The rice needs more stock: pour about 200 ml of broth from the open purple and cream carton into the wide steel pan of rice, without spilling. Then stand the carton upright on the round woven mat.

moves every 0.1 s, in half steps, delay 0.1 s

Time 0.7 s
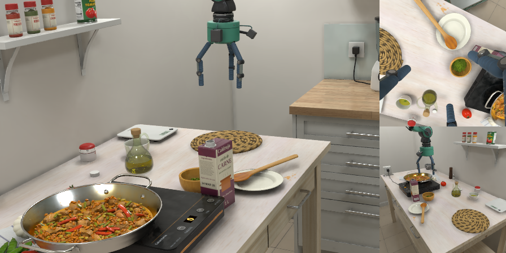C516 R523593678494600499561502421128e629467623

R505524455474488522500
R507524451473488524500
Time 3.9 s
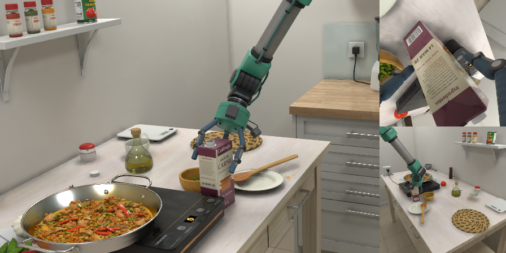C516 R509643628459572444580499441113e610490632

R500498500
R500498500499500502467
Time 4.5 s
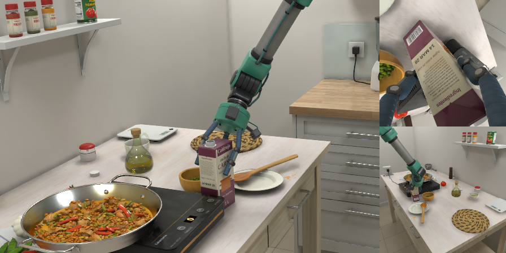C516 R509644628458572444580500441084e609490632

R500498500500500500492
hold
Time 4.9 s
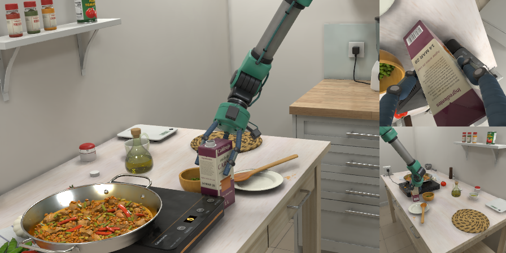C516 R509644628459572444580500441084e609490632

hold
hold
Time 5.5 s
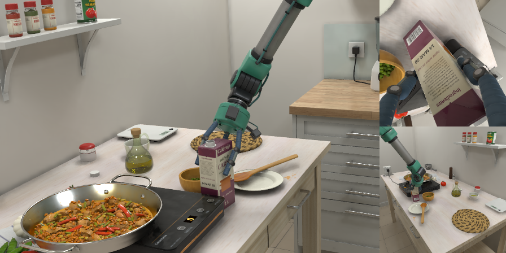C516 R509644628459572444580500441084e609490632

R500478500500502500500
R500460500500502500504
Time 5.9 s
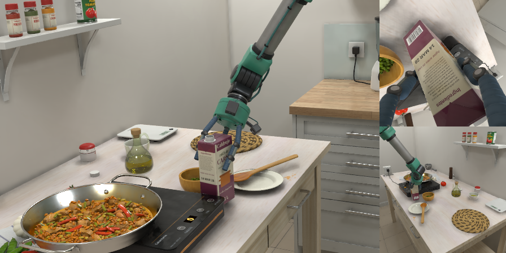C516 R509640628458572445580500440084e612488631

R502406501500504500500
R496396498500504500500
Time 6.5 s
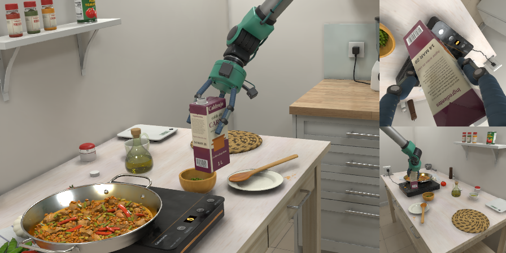C516 R506611626456574449575500434084e626474621

R422480434507524492500
R419490435508522490500
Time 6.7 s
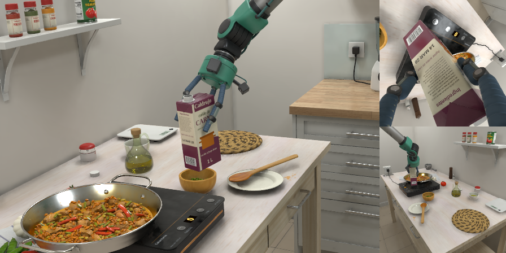C516 R498607619454577455570500428084e627472616

R418494434507522488500
R417496436509522484500
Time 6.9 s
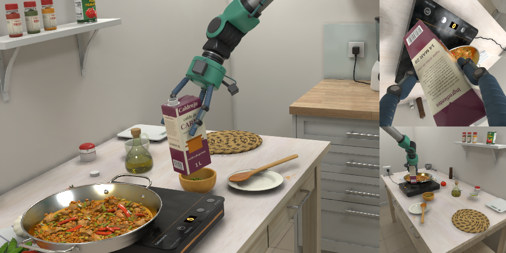C516 R487606610454581463562500421084e623472613

R418500437511520483500
R420500442512518482500
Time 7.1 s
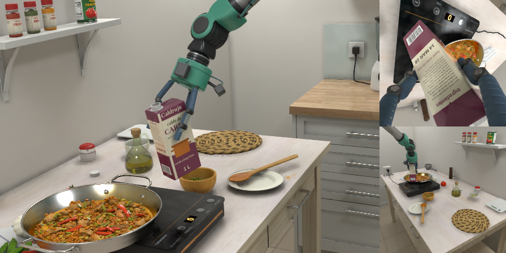C516 R478606603457585471555499417084e617472609

R426502448512516479500
R438500459510512482500
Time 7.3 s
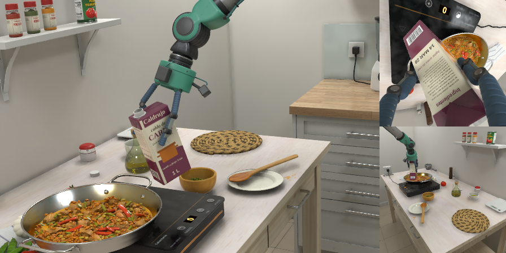C516 R470607597462590478550500413084e609473606

R451500468508510486500
R470496479505508491500
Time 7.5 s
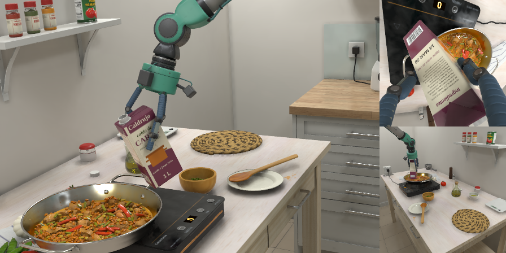C516 R463608592468593483546500411084e600476602

R483496486503504495500
R494496494
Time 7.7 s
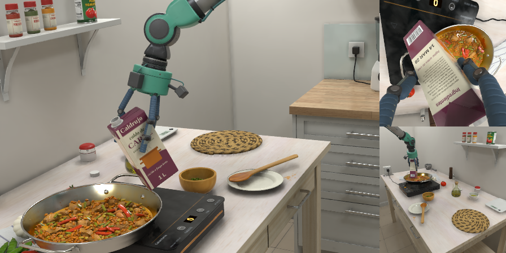C516 R460608590470594486544500410084e596479600

hold
hold
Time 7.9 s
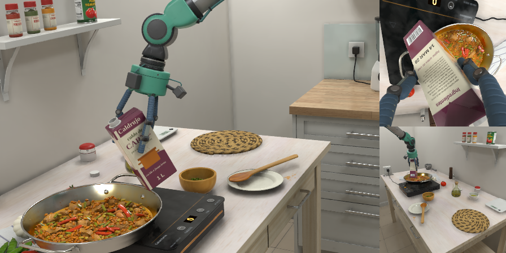C516 R459608590470594486544501410084e595479600

hold
hold
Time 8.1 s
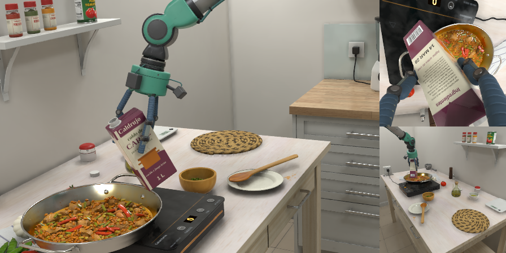C516 R459608590470594486544500410084e595479600

R504494502500500496490
R505496503502500492500
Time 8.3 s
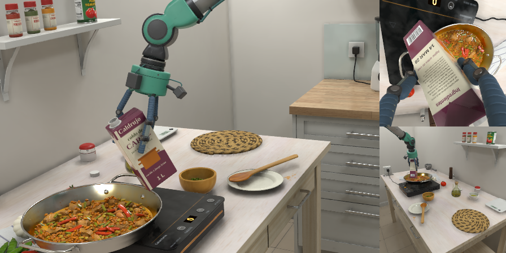C516 R460608590471595486544500410084e595479600

R507498504504500489500
R510502503507500483500
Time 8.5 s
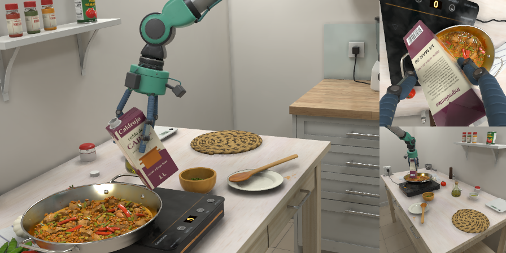C516 R460608590474596487544500410084e594480600

R511512504510500478500
R513526505512500475500
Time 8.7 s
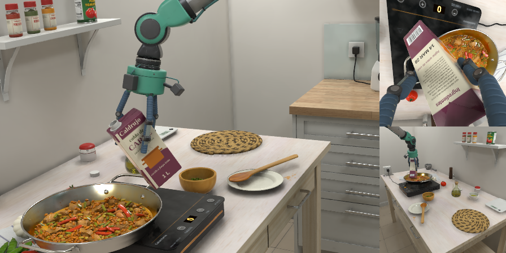C516 R461609591479597489544500410083e592481599

R513538505513500473500
R513544505514500471500
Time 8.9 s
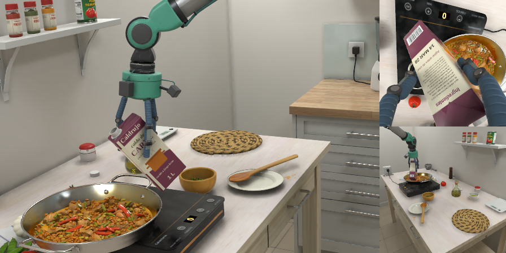C516 R463613591490599495544500410083e587484598

R511542506514500471500
R509536505514500471500
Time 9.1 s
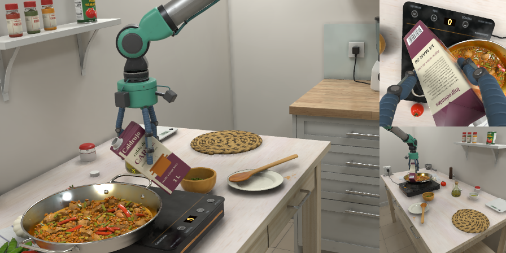C516 R464618592501600500544500410083e581489597

R510526503513500473500
R506520501514500475500
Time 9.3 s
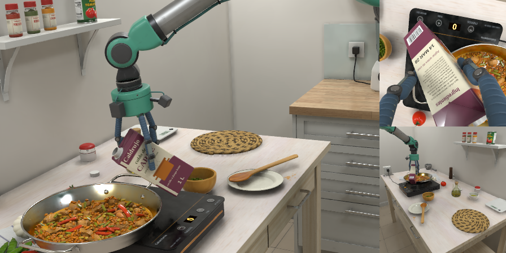C516 R465622592512599505544499410083e574495595

R506512501511500481500
R504508500507502483500
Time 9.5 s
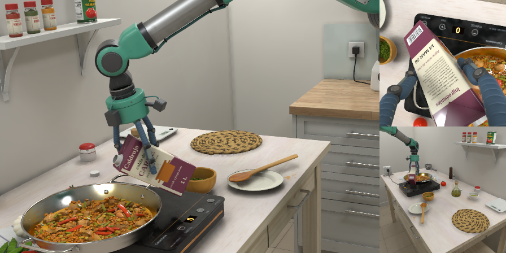C516 R465624593520597510544500410083e569500593

R504504500506502485500
R500502500506500485500
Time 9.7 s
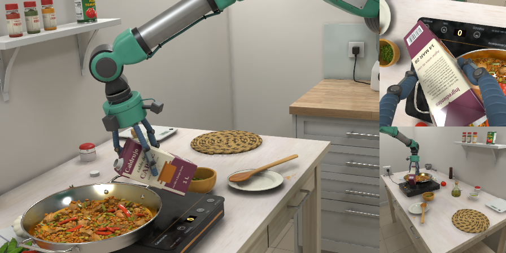C516 R466625593525596512543500410083e565504592

R502502501505498487500
R502502501507500488500
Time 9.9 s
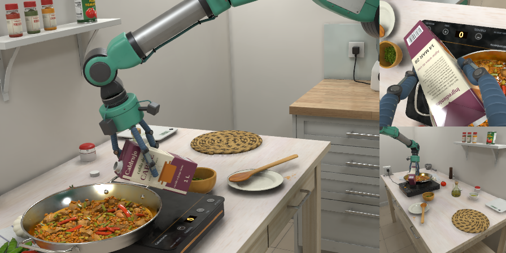C516 R466626593530594514543500410083e562507592

R502500501506500489500
R501498498502500492500
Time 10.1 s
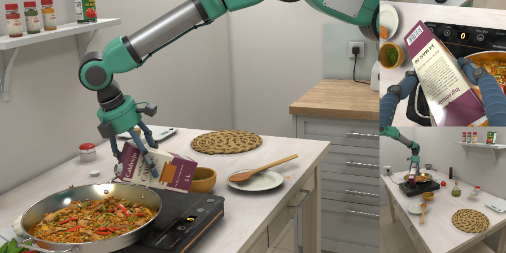C516 R466627593534593517543500410083e560510591

R500496500500500496500
hold
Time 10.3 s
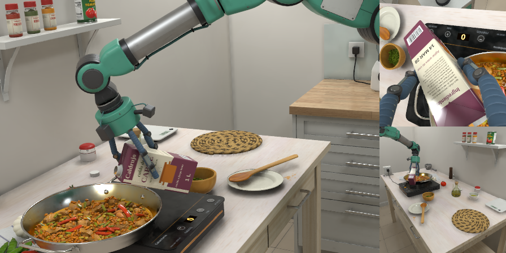C516 R466627593536592517544500410083e558512590

hold
R502494501502500496500
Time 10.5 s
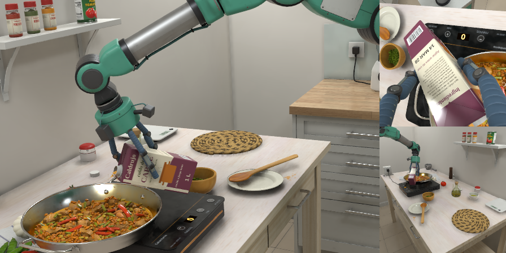C516 R466627593536592517544500410083e558512590

hold
hold
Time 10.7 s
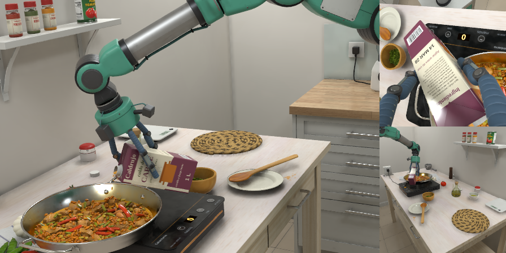C516 R466627593536592518544500410083e558512590

hold
hold
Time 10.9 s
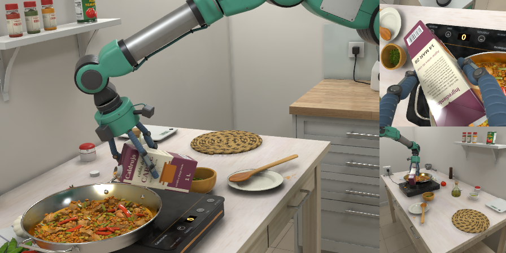C516 R466627593536591518544500410083e558513590

hold
hold
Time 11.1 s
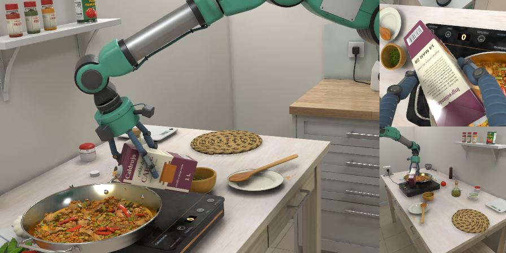C516 R466627593536591518544500410083e558513590

R503494499
hold
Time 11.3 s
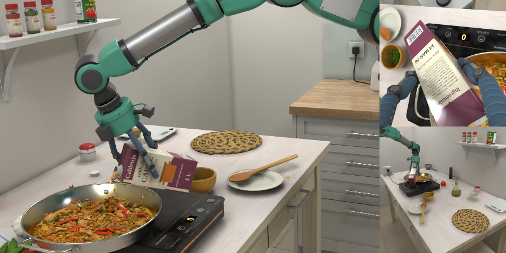C516 R466627593536591518544500410083e558513590

hold
hold
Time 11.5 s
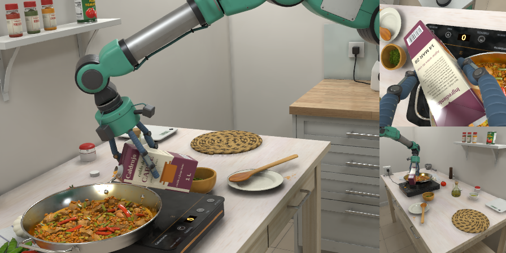C516 R466627593536592518544500410083e558512590

hold
hold
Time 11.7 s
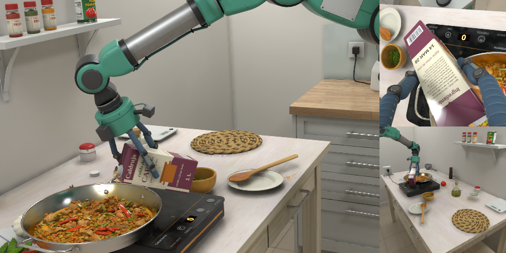C516 R466627593536591518544500410083e558512590

hold
hold
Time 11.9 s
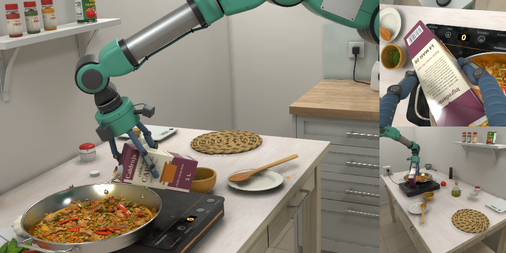C516 R466627593536591518544500410083e558512590

hold
hold
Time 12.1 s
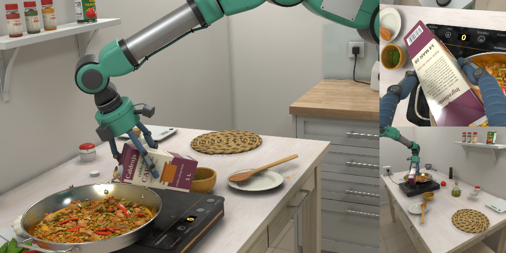C516 R466627593536591518544500410083e558512590

hold
hold
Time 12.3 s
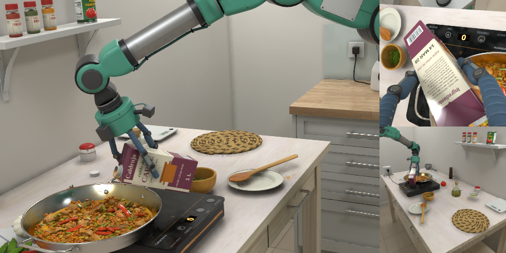C516 R466627593536591518544500410083e558512590

hold
hold
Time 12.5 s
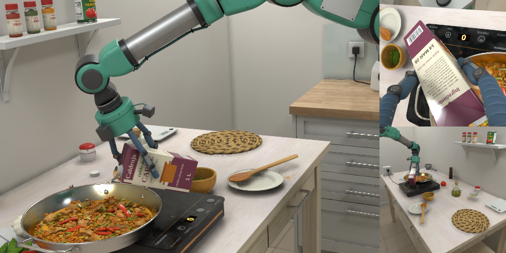C516 R466627593536591518544500410083e558512590

hold
hold
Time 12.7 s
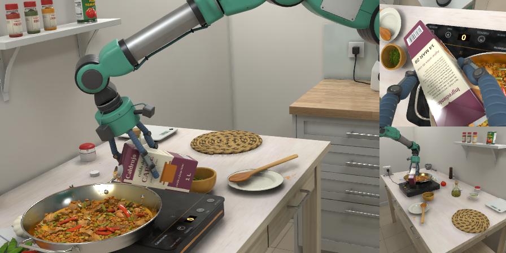C516 R466627593536591518544500410083e558512590

hold
hold
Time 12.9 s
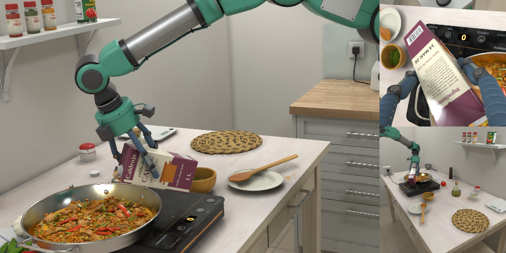C516 R466627593536591518544500410083e558512590

hold
hold
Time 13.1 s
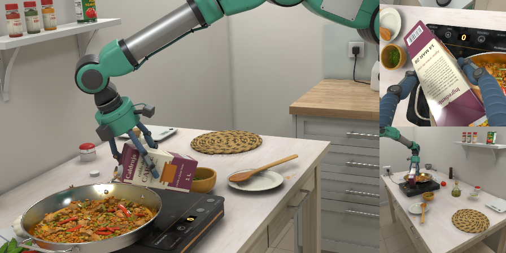C516 R466627593536591518544500410083e558512590

hold
hold
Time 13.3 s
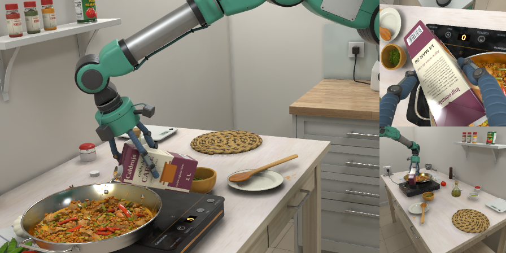C516 R466627593536591518544500410083e558512590

hold
R500496500
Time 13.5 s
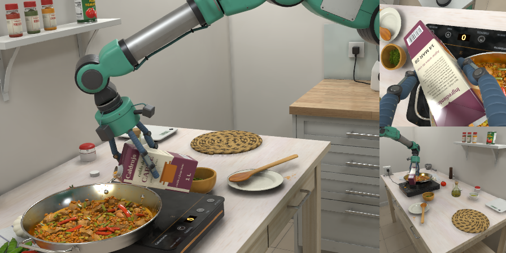C516 R466627593536591518544500410083e558512590

R500496500502500496500
R502496501502500492500
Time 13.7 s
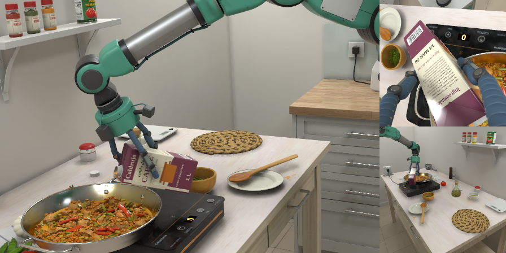C516 R466627593536591518544500410083e558512590

R502498501503500490500
R500498500504500493500
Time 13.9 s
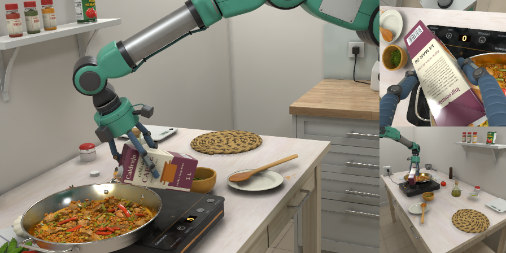C516 R466627593539590519544500410083e557514590

R501498498503500495500
hold
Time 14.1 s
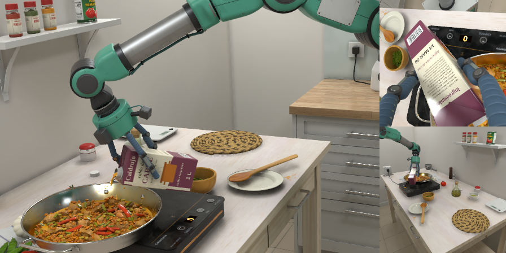C516 R466627593541589520544500410083e556516589

hold
R500494500
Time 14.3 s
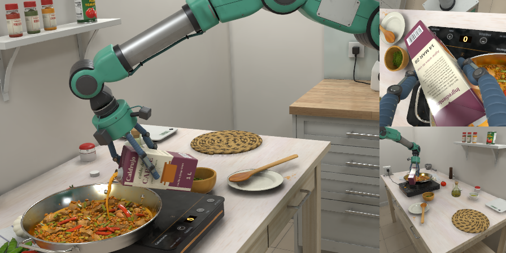C516 R466628593541589520544500410083e555516589

hold
hold
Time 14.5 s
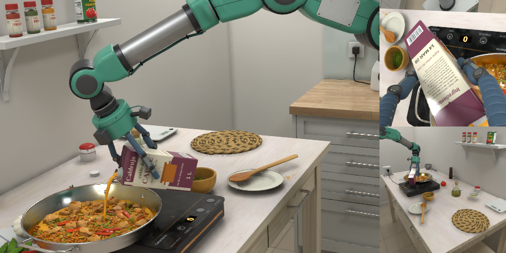C516 R466627593541589520544500410083e555516589

hold
hold
